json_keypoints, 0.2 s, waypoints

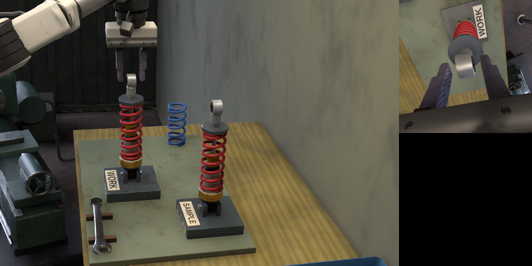R 676 21 317, 0 0 -100, -99 -14 0, 39. Base. Camera 709 -1298 798, 9 90 -43, 100 -8 5
{"arm": {"points": [676.0, 22.0, 436.7, 705.4, 25.6, 316.7, 647.2, 17.3, 316.6]}, "base": [0.0, 0.0, 0.000]}

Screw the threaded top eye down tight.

{"arm": {"points": [665.3, 9.1, 470.7, 694.8, 12.6, 350.8, 636.6, 4.3, 350.6]}, "base": [0.0, 0.1, 0.000]}
